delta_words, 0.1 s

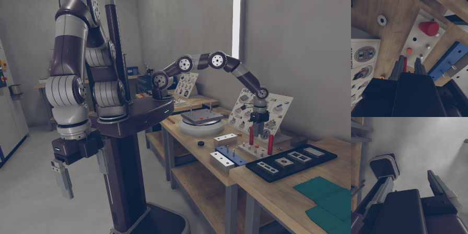R -238 282 417, 0 100 0, -50 0 -86, 94. L 419 430 979, -1 100 1, -80 0 -61, 32. Base. Camera 537, -2 30 95, 100 6 0

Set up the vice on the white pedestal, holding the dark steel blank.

R right 0 L down 33 away 1 tipaway 0 B500500500
